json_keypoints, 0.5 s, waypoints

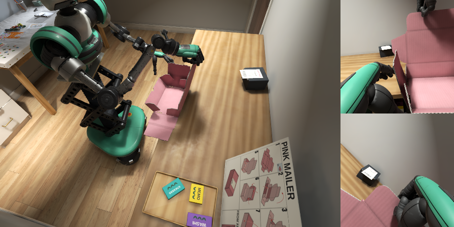R 662 -153 1052, 40 3 -92, 91 10 40, 0, tips 21 44 80, 18 48 125, 6 44 74, -10 40 66, -22 39 60. L 475 -3 896, 31 -57 -77, -94 -7 -32, 96, tips 15 12 123, 21 -106 124, 4 -106 126, -12 -107 122, -28 -104 102. Base. Camera 616 -870 1591, -9 61 -79, 100 7 -6
{"right": {"points": [614.7, -156.6, 1162.4, 653.3, -153.9, 1048.3, 671.5, -151.9, 1056.3], "thumb": [20.9, 44.2, 80.3], "index": [17.6, 47.7, 124.6], "middle": [6.0, 43.5, 74.3], "ring": [-9.8, 40.0, 66.1], "little": [-21.9, 38.6, 59.5]}, "left": {"points": [438.5, 65.3, 987.4, 420.4, -6.8, 876.8, 529.9, 1.5, 914.4], "thumb": [14.6, 11.8, 123.1], "index": [20.8, -105.9, 124.1], "middle": [4.2, -106.1, 125.6], "ring": [-12.4, -107.1, 122.0], "little": [-28.0, -103.9, 102.5]}, "base": [0.0, 0.0, 0.000]}

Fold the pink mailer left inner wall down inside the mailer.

{"right": {"points": [615.3, -156.8, 1156.2, 654.5, -153.6, 1042.4, 672.7, -151.6, 1050.5], "thumb": [21.4, 45.1, 80.2], "index": [17.0, 48.4, 124.5], "middle": [6.6, 41.6, 74.2], "ring": [-10.2, 40.6, 65.7], "little": [-21.8, 38.6, 59.5]}, "left": {"points": [411.7, 37.4, 961.5, 430.8, -31.1, 848.7, 523.0, -22.1, 918.5], "thumb": [14.7, 12.1, 123.3], "index": [21.3, -105.6, 124.6], "middle": [4.2, -106.5, 125.5], "little": [-28.1, -104.1, 102.4]}, "base": [0.2, 0.1, 0.000]}
